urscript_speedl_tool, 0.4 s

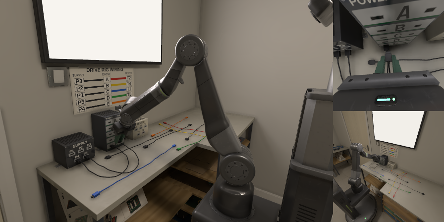R -239 386 889, -40 87 31, 61 0 79, 19. Base. Camera 459, 0 25 97, 100 -2 0

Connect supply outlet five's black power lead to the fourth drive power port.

speedl(in_tool([0.028, -0.012, 0.028, 0.03, -0.01, -0.06]), a=5)
rq_move(255)
set_base([0.000, 0.000, 0.000])
